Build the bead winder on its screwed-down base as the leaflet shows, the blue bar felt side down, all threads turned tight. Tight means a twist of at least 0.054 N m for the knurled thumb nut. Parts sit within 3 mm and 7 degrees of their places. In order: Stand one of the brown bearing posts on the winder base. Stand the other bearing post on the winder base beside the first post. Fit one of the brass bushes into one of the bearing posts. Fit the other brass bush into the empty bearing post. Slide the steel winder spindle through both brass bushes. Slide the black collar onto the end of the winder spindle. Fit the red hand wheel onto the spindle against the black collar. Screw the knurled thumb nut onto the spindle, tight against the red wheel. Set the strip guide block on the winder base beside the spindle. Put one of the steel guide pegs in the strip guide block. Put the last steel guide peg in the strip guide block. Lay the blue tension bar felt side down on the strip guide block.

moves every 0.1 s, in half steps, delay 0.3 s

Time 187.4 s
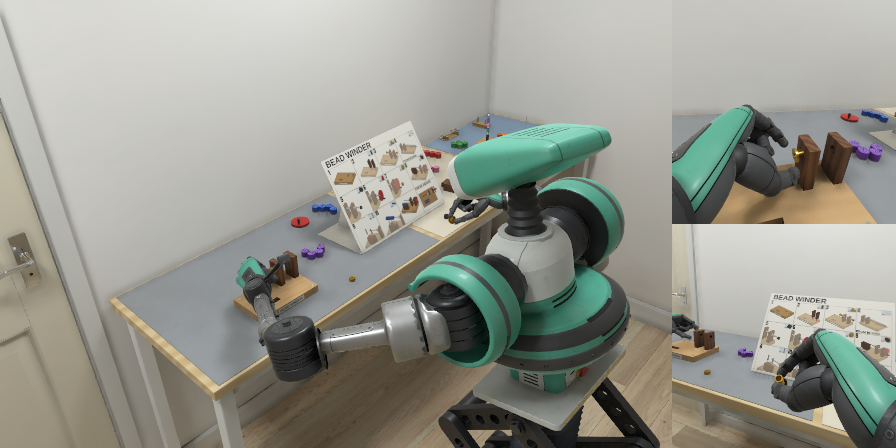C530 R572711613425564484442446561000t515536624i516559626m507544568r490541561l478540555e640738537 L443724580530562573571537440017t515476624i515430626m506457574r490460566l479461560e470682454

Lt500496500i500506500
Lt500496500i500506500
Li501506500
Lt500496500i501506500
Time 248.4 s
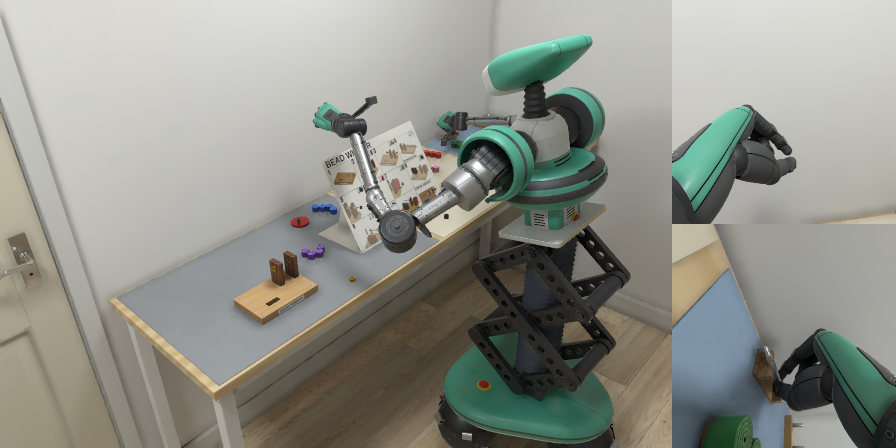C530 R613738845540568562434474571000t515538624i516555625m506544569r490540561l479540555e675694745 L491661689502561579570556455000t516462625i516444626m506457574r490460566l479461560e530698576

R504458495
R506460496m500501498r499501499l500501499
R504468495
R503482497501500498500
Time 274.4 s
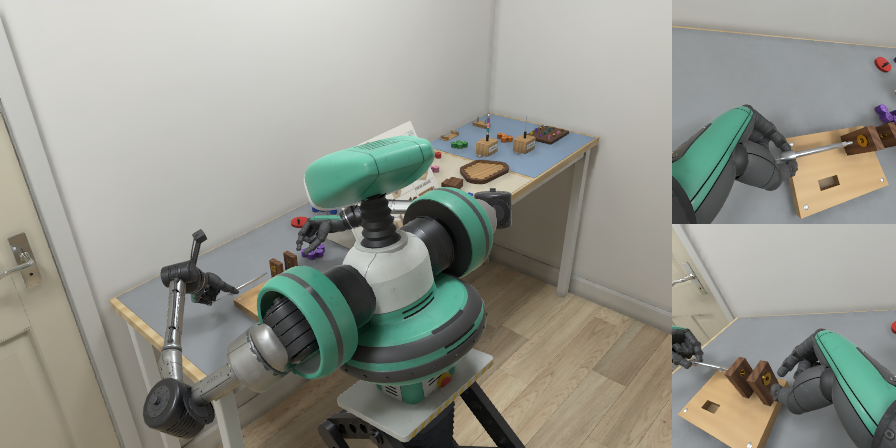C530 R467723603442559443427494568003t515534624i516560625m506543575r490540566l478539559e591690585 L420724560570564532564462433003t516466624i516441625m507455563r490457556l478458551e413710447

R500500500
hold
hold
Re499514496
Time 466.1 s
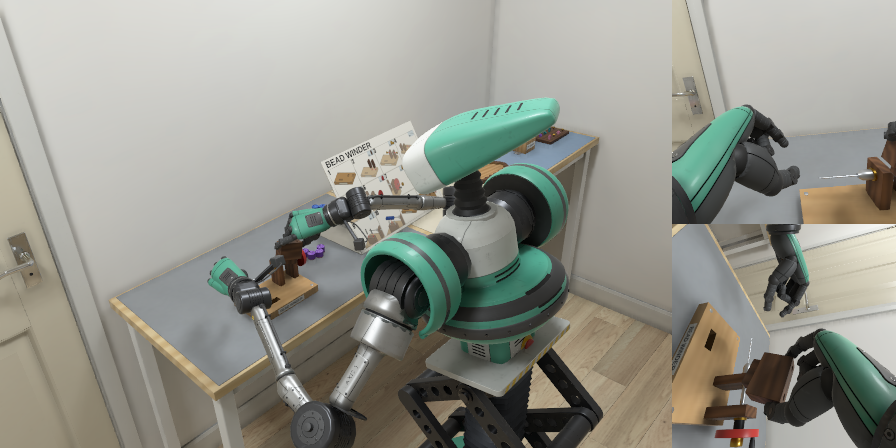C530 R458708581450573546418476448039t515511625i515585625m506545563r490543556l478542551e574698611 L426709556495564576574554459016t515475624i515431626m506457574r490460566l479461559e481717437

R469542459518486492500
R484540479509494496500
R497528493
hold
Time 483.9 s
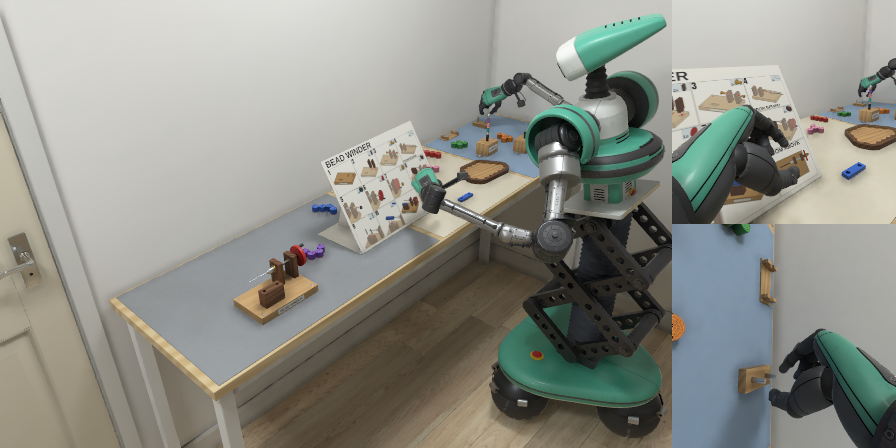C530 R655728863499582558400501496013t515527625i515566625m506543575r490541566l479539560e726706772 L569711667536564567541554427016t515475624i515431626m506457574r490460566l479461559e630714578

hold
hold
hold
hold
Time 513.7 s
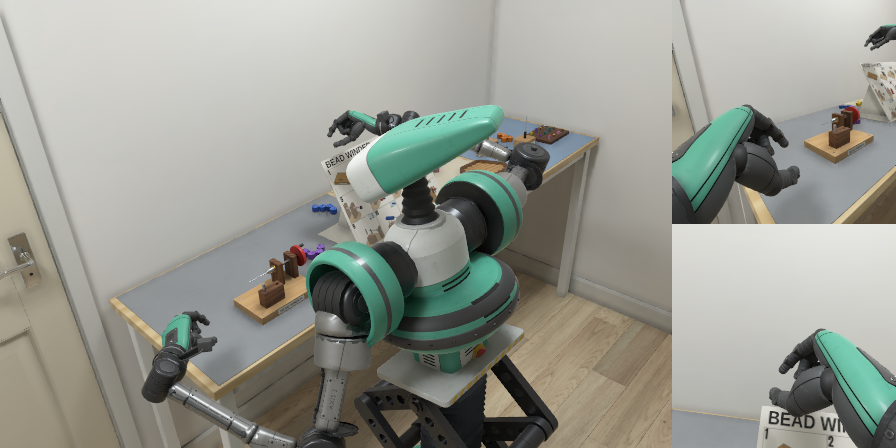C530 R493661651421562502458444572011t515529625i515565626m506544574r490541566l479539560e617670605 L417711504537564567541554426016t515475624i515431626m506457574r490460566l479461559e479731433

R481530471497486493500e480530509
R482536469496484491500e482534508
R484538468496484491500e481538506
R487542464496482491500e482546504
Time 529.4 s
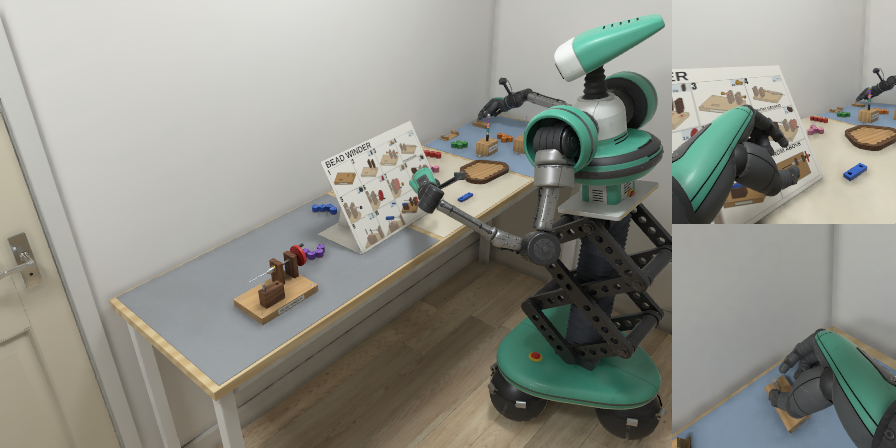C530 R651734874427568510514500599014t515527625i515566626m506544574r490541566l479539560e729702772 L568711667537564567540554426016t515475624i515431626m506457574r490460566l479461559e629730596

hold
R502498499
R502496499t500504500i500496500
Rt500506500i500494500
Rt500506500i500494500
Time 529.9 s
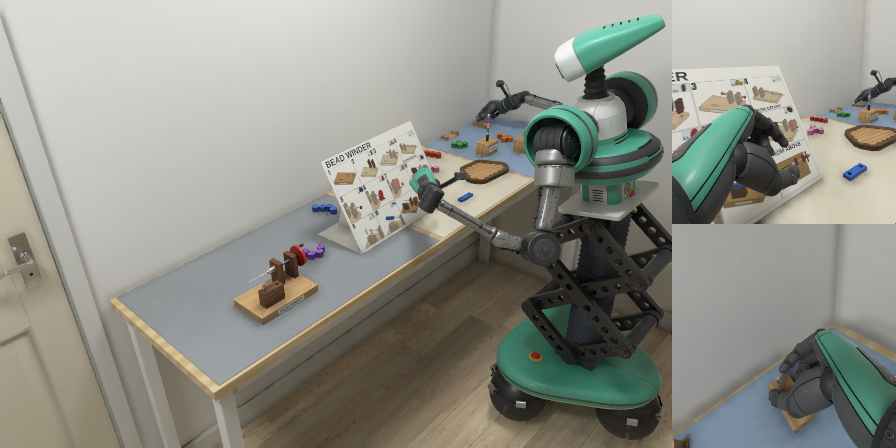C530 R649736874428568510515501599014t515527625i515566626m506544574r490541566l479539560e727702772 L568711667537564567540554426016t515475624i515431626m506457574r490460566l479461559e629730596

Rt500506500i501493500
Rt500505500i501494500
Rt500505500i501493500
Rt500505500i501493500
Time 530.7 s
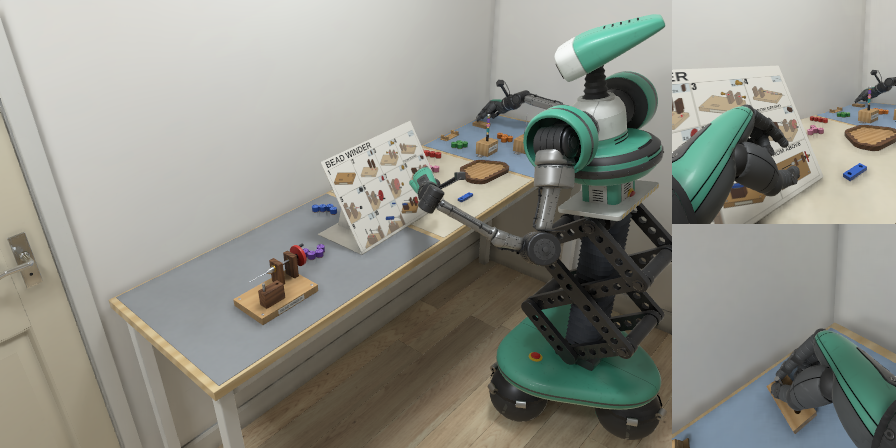C530 R650736874428568510515501599000t515536625i516556627m506544574r490541566l479539560e727702772 L568711667537564567540554426016t515475624i515431626m506457574r490460566l479461559e629730596

Rt501510497i500497498m500500497r500500497l501501497
Ri500497498m500500497r500500497l501500497
Rt501507498i500499499m500500497
Rt501506498i500499499m500500497r500501498l500501498
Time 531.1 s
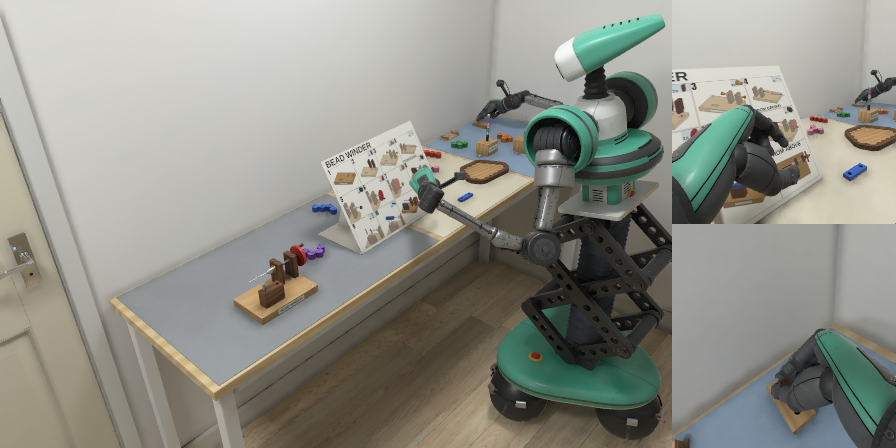C530 R650736874428568510515501599000t515535625i517552626m506544571r490540563l479539557e727702772 L568711667537564567540554426016t515475624i515431626m506457574r490460566l479461559e629730596

Ri500499499
R499492498t501507498i500499499l500501500
R499484498t501508498i500499499m500500501
R500478500
R501474502e509488505
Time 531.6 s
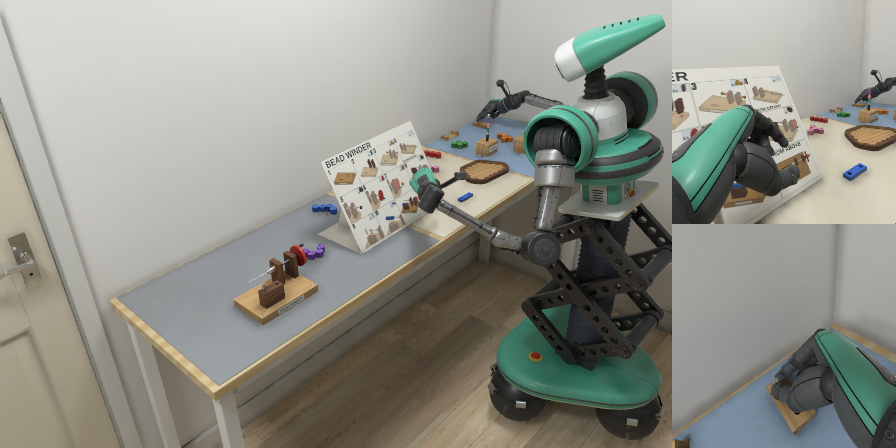C530 R650736874428568510515501599000t515534625i516552626m506544567r490541560l479540554e727702772 L568711667537564567540554426016t515475624i515431626m506457574r490460566l479461559e629730596

R501468502
R500464500
R499474498
hold
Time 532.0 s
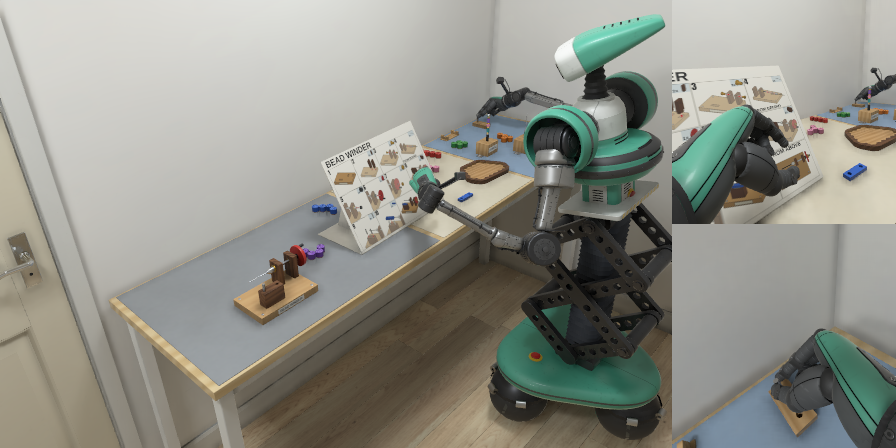C530 R649732874428568510515501599000t515534625i516552626m506544568r490541560l479540554e728701773 L568711667537564567540554426016t515475624i515431626m506457574r490460566l479461559e629730596

hold
hold
R501478497503498501500 L518500521494504492500t500503500i500498500
R500456491503496501500 L536502543486508484500
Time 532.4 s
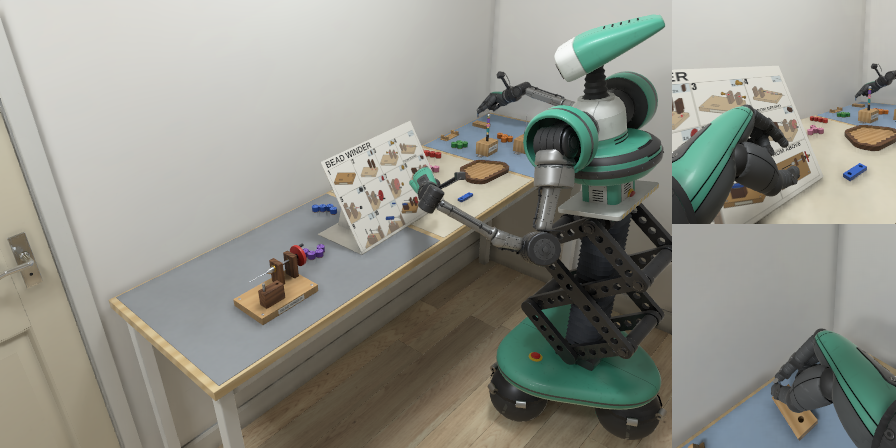C530 R650727874428568510515501599000t515534625i516552626m506544568r490541560l479540554e729700774 L568711667537564567540554426016t515475624i515431626m506457574r490460566l479461559e629730596

R499438472509492500500 L550504559481512478500
R494436452513486501500 L558504566478512475500
R493434440518482501500t502507498 L563504573476512476500
R492436438518480501500 L566504576474510476500
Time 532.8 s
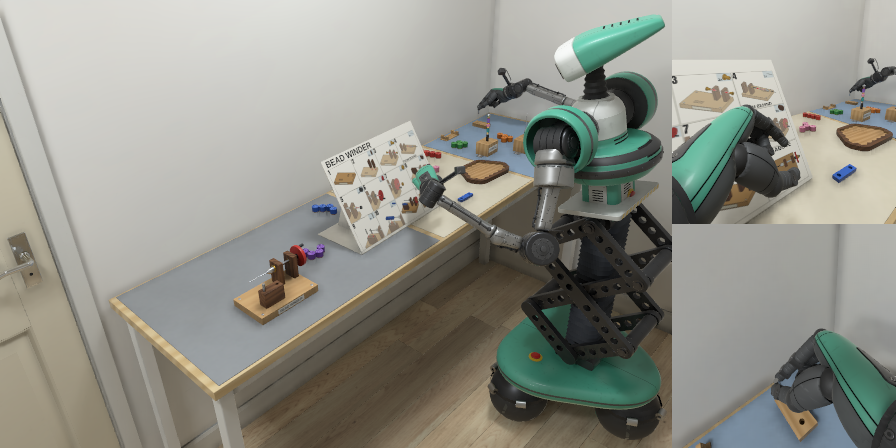C530 R649722873427568510513499599000t515534625i516552626m506544568r490541560l479540554e731699774 L573711673544565562541546422019t515477624i515429626m506456574r490460566l479461559e628730596

R493436435518480501500t502508498i500499499e556484493 L570506579474508481500
R493436435518480501500t502509498i500498499m500500499 L573506581473504484500
R491436436518480501500t502510497i501498498r500500499l500500499 L574504583472502491500
R492436438519480503500i501497498m500500498r500501498 L574504583472500495500
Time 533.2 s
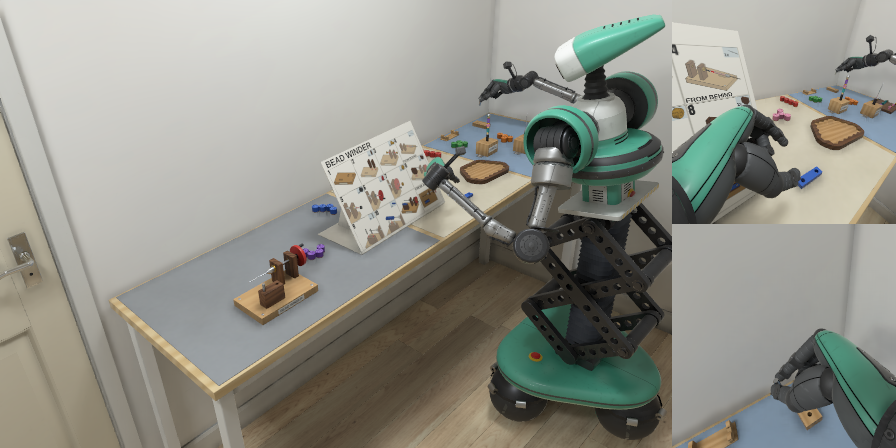C530 R648708861426566510501487599000t515534625i516552626m506544568r490541560l479540554e741698772 L586713688561565546541524412020t515478624i515429626m506456574r490460566l479461559e622727594

R493436440519480503500t502510497m500500498l500501499 L573504581475496498500
R495436439518480501500t501508498i501493497r500501498l500501499 L575504581478492501500
R494436437518480501500t501507498m500500498 L578502582481490506500
R492436438516480502500 L578502582483488510500
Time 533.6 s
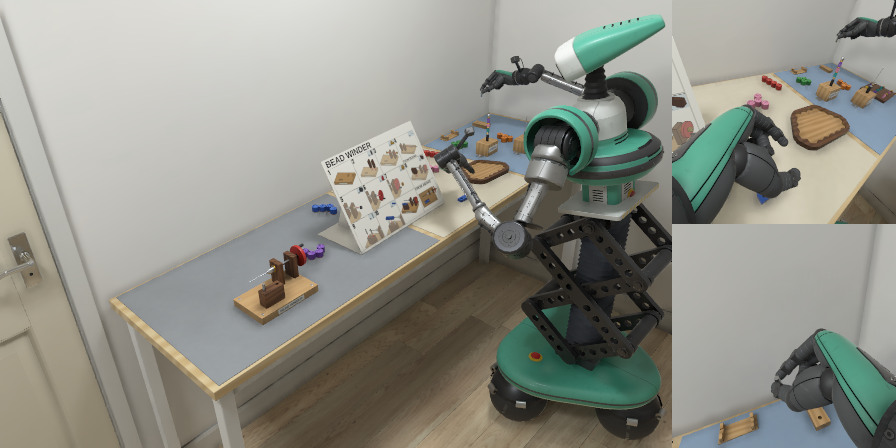C530 R646695848424565509488474596000t516537624i517555626m506544567r490542559l478540553e751695771 L602714704566568531540503408020t515478624i515429626m506456574r490460566l479461559e610723597

R492438438518480501500 L578502582486486513500
R493436440518482501500 L578502582489484514500
R495436439518482501500 L577502580494482516500
R495436439518480501500e519468498 L579502579498480516500
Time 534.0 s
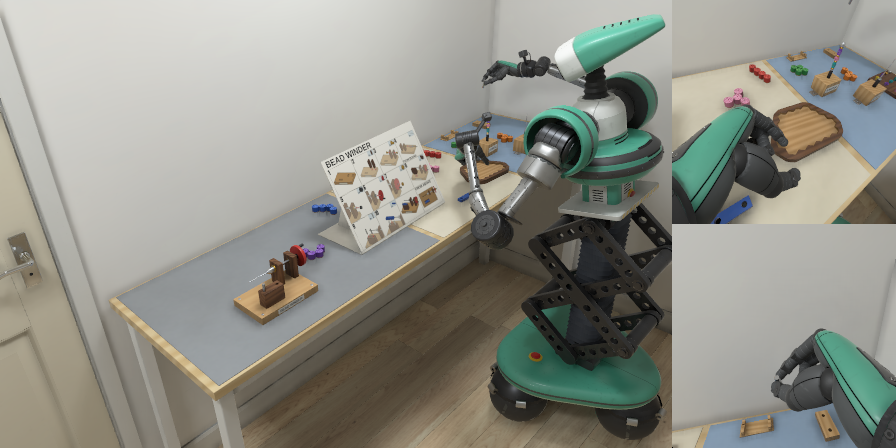C530 R645682835423563506476462589000t516537624i516556626m506544565r490542558l478541553e757690770 L617716720561575525546492412020t515478624i515429626m506456574r490460566l479461559e599721610

R493438440516482502500e516472497 L578502577503480516500
R494444446516484502500 L575502572505482515500
R495456459512486501500 L560502557504486514500
R496470471509490500500 L542502540502490510500
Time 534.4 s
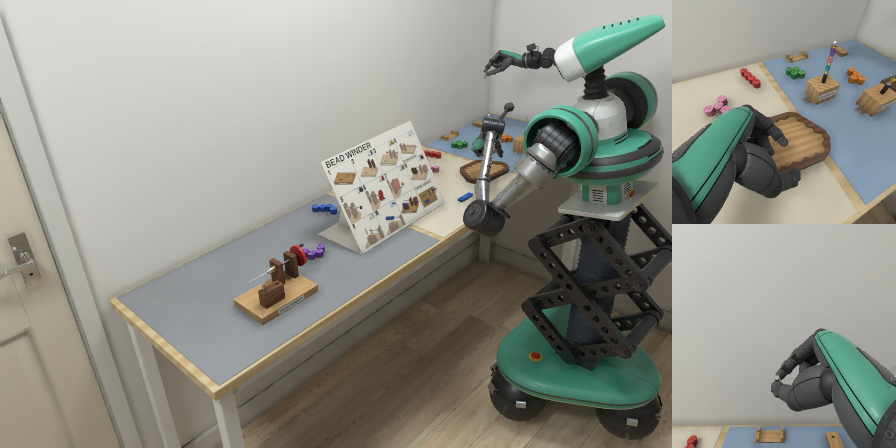C530 R643669823422563504465451579000t516537624i516556626m506544564r490542558l478541553e762684769 L633717737550581529558493419020t515478624i515429626m506456575r490460566l479461559e599725634

R497484484 L520500522502494505500
hold
hold
L499500498
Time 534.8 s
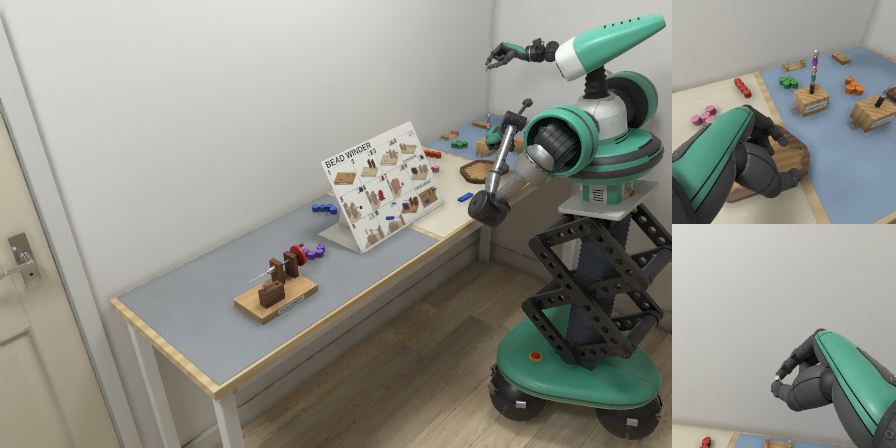C530 R642661815421562503459444572000t516537624i516556626m506544564r490542558l478541553e763681769 L643718748540585535565500424020t515478624i515429626m506456575r490460566l479461559e606727650

Rt500507498
hold
hold
L499500498
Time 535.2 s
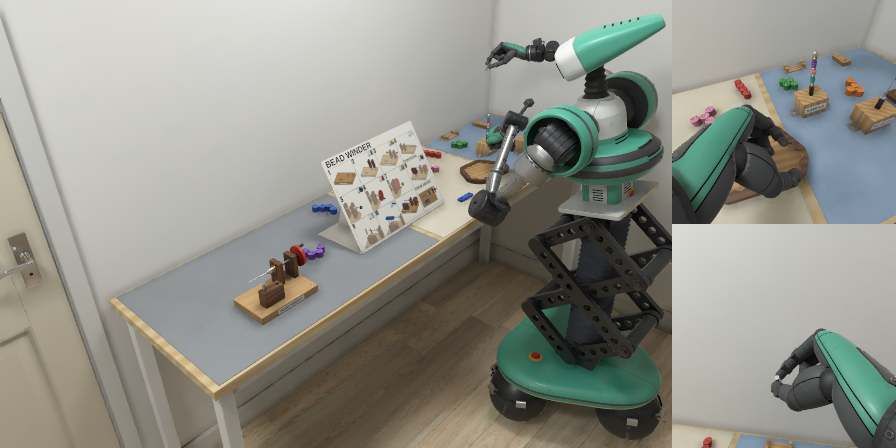C530 R642661814421562503459444572000t516537624i516556626m506544564r490542558l478541553e763681769 L644718749540584536566501425020t515478624i515429626m506456574r490460566l479461559e606727651

hold
L500500500
hold
L500500500
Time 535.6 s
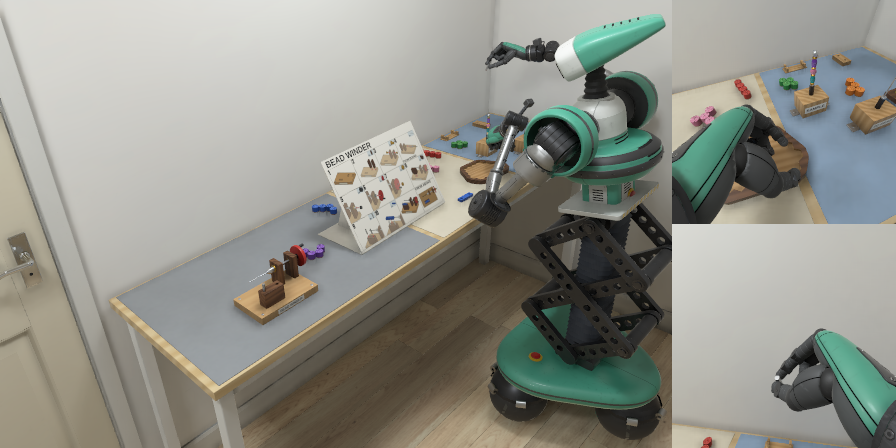C530 R642661814421562503459444572000t516537624i516555626m506544564r490542558l478541553e763681769 L643718748540584536566501425020t515478624i515429626m506456574r490460566l479461559e606727651

Re496508502
R500498500e486532502
Re472554501
R502498504e465564500
R503500503e458566499
R503500501e450568496
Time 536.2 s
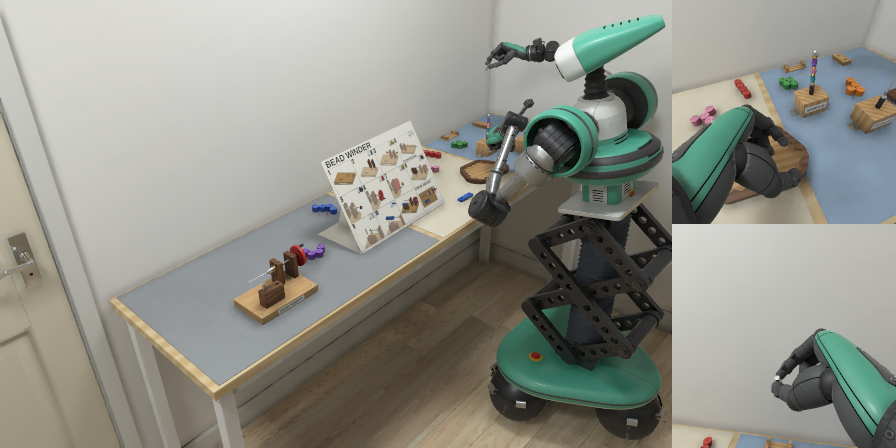C530 R642661814421562502459444572000t516537624i516555626m506544564r490542558l478541553e762683769 L643718748540584536566501425020t515478624i515429626m506456574r490460566l479461559e606727651

Re444566492
R501498502500502500500e439562490
R501500502e450546491
Re476522495
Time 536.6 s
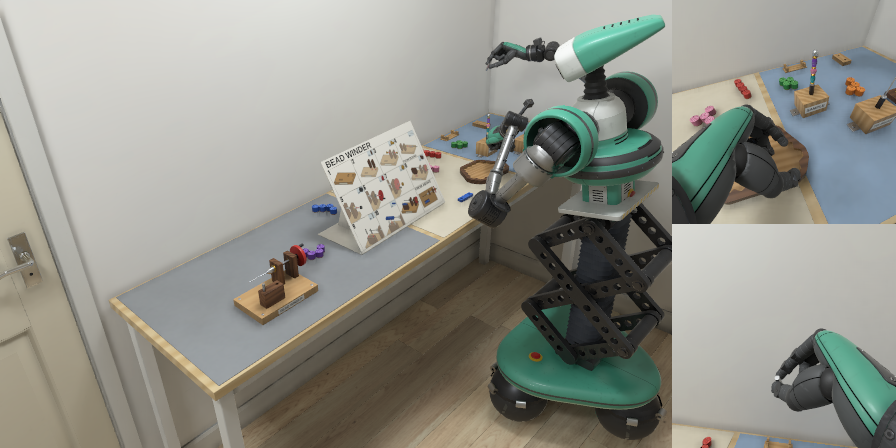C530 R642661814421562502458445572000t516537624i516555626m506544564r490542558l478541553e753696769 L643718749540584536566501425020t515478624i515429626m506456574r490460566l479461559e606727651

hold
hold
B500501500
B499505500
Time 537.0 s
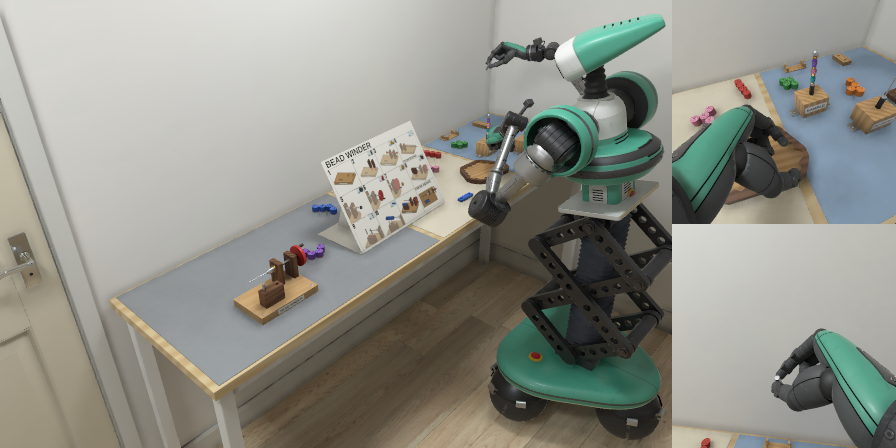C530 R642661815421562502459445572000t516537624i516555626m506544564r490542558l478541553e744706768 L643718749540584536566501425020t515478624i515429626m506456574r490460566l479461559e606727651

R499500498 B498512500
B497521500
B495529500
B494537500
B493543500
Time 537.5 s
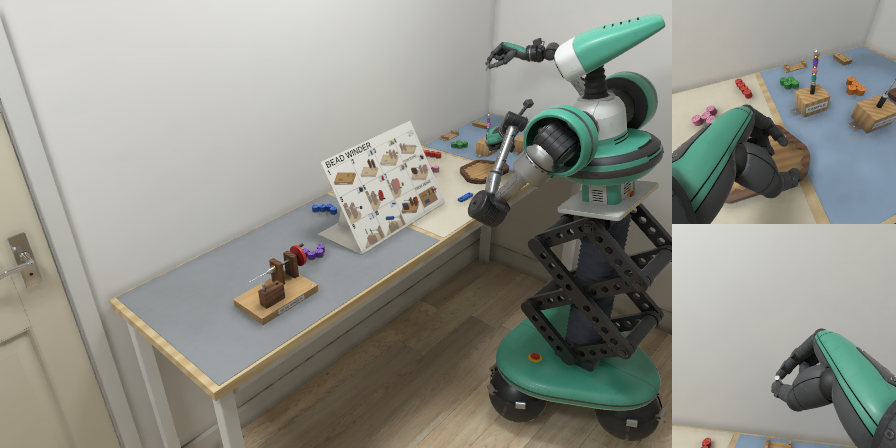C530 R641661814421562502459445572000t516537624i516555626m506544564r490542558l478541553e743705766 L643718747540585535566501425020t515478624i515429626m506456575r490460566l479461559e605727649

B492549500
B491554501
B490558501
B490561500
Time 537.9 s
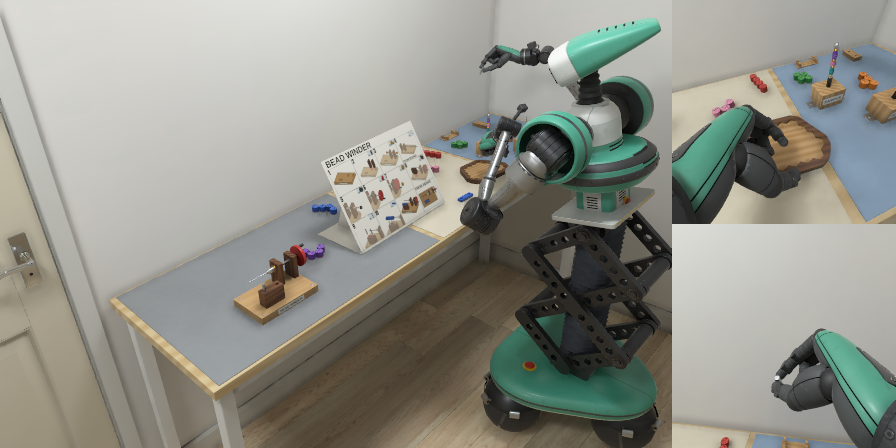C530 R632661801421562502459445572000t516537624i516555626m506544564r490542558l478541553e734705755 L633718736540584536566501425020t515478624i515429626m506456575r490460566l479461559e596727638

B490563500
B490564500
B489564500
B489563500
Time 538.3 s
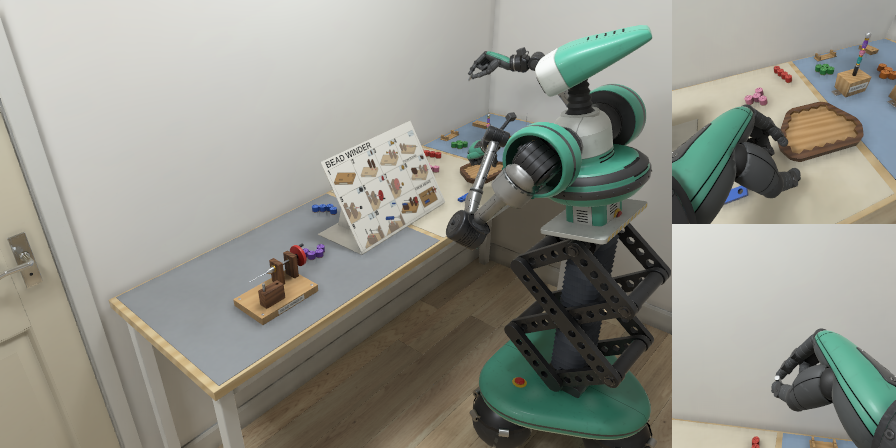C530 R617661782421562502458445572000t516537624i516555626m506544564r490542558l478541553e719706736 L619718716540584536566501425020t515478624i515429626m506456574r490460566l479461559e582727619

R502498499 B490561501
B491557501
B491553500
B492548500
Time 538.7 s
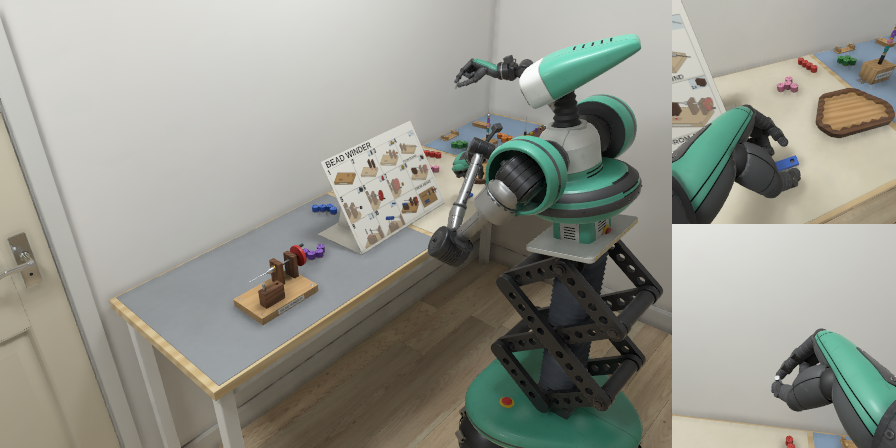C530 R601661761421562502458445572000t516537624i516555626m506544564r490542558l478541553e703706714 L602718695540584536566501425020t515478624i515429626m506456574r490460566l479461559e566727598

B493542500
B495535500
B496527500
B497519500
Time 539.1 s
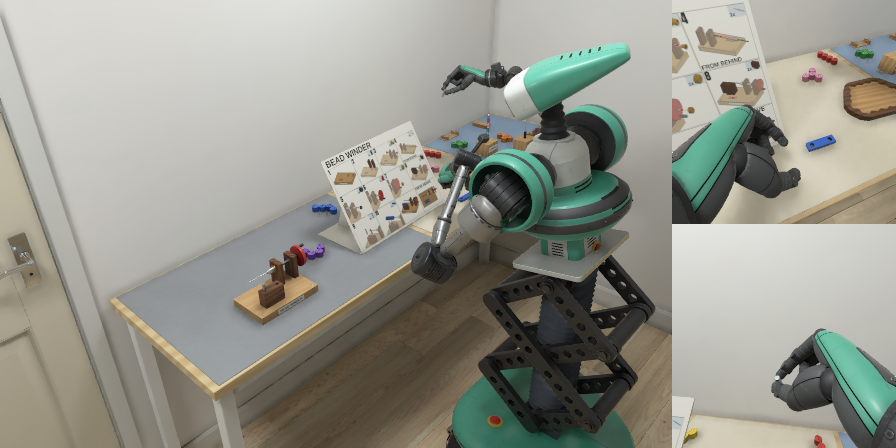C530 R587661743422562502458445572000t516537624i516555626m506544564r490542558l478541553e689705696 L589718677540584536566501425020t515478624i515429626m506456574r490460566l479461559e552727579

B498511500
hold
hold
hold
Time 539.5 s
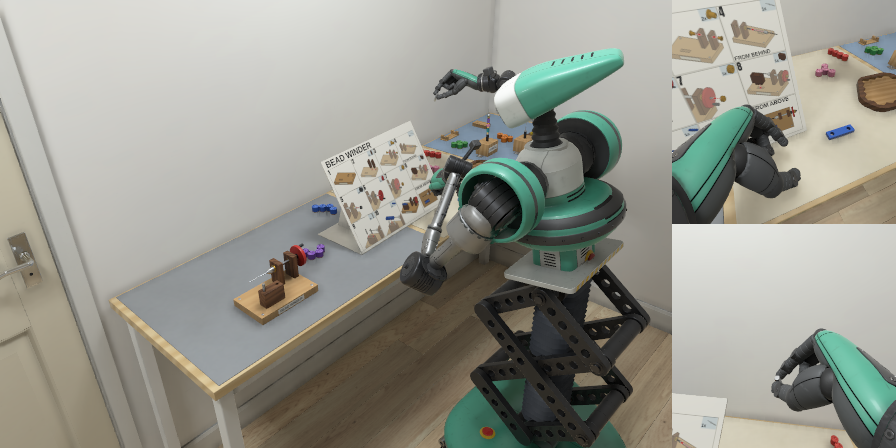C530 R579661733422562502458445572000t516537624i516555626m506544564r490542558l478541553e682705687 L581718667540584536566501425020t515478624i515429626m506456574r490460566l479461559e545727570

hold
Rt499506498i501492497
hold
hold
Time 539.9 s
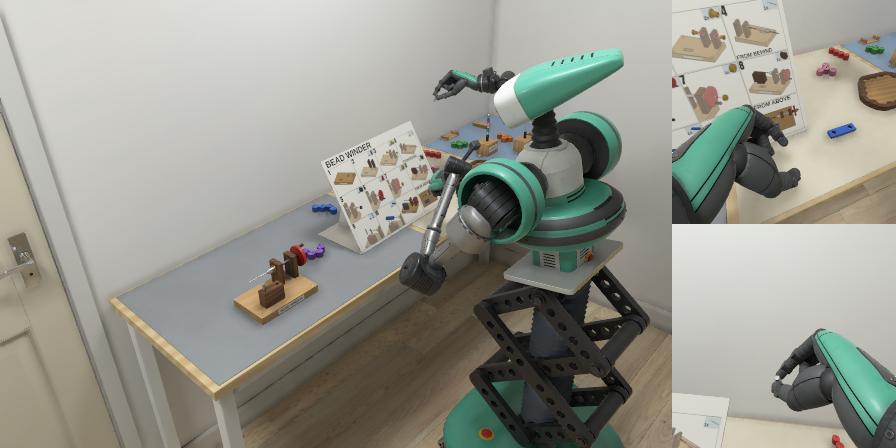C530 R579661733421562502458445572000t516537624i516555626m506544564r490542558l478541553e681705686 L581718667540584536566501425020t515478624i515429626m506456574r490460566l479461559e544727569

hold
L507508521
Rt501507498i501493498 L515516544
L524522566
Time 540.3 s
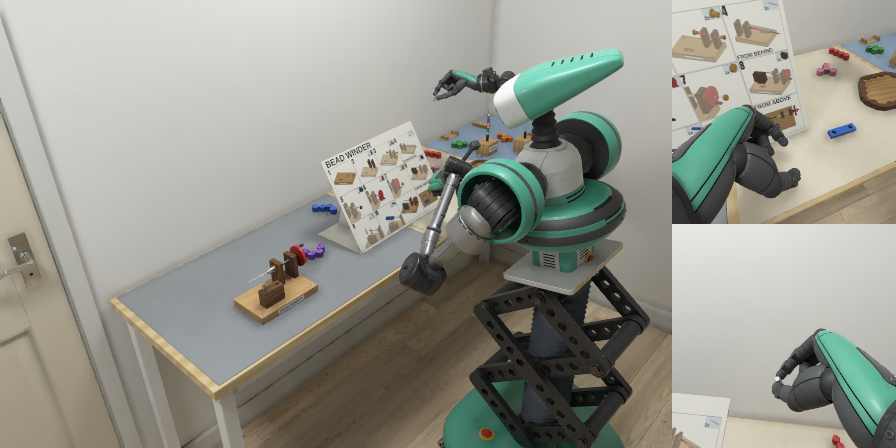C530 R579661732421562502458445572000t514536624i516555625m506544564r490542558l478541553e681705686 L581718666540584536566501425020t515478624i515429626m506456575r490460566l479461559e544727569

L527526577
L528528579
L524526575501500502500
L520520561
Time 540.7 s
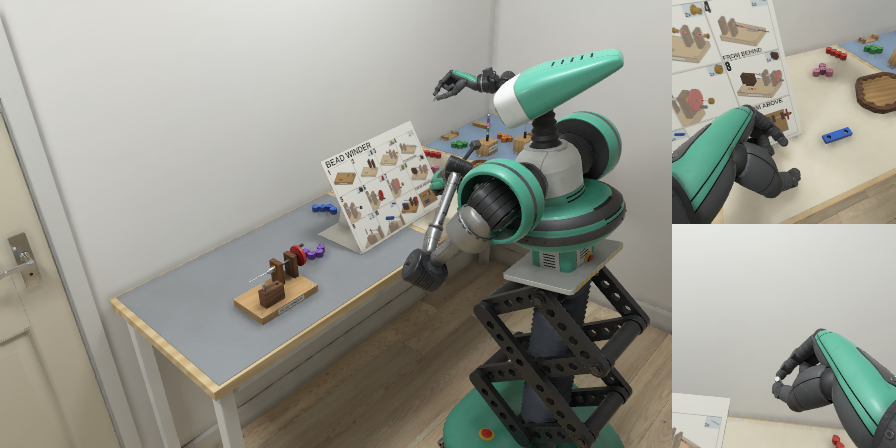C530 R579661732421562502458445572000t514536624i516555626m506544564r490542558l478541553e681705686 L583721674540584535566500425020t515478624i515429626m506456574r490460566l479461559e547727574

L515514544e513488529
L508506523
hold
Rt502508498
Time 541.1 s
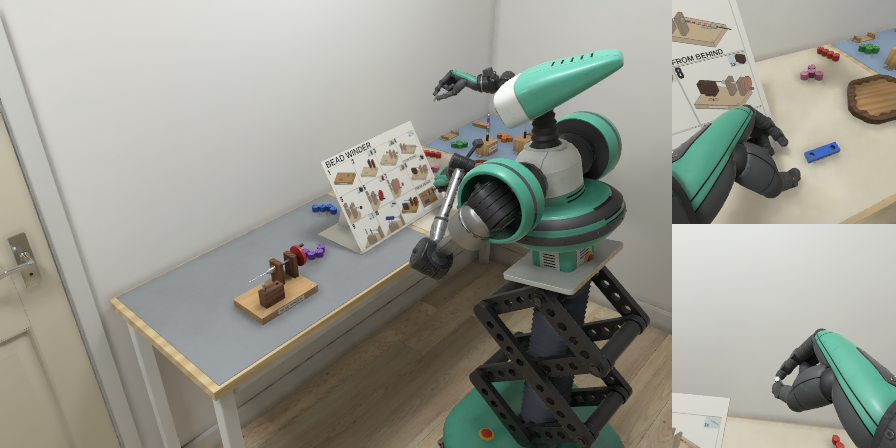C530 R579661732421562502458445572000t514536624i516555626m506544564r490542558l478541553e681705686 L588726689540585535566500425020t515478624i515429626m506456575r490460566l479461559e553725585

hold
L503502501
L517518514501500497500
L533534529
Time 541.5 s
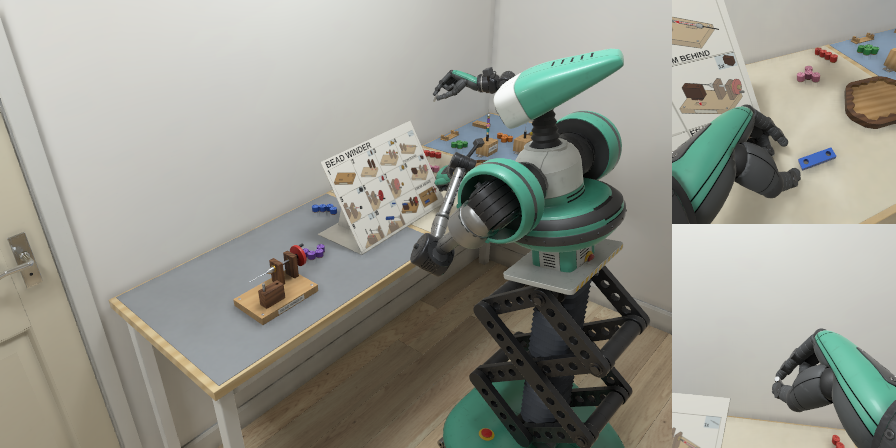C530 R579661732421562502458445572000t515536624i516555626m506544564r490542558l478541553e681705686 L590727692540585535566501425020t515478624i515429626m506456574r490460566l479461559e553724587

L538546538500498496500e512492523
L538548536e496480526
L526542524e490482517
L514530511502500499500e492488508
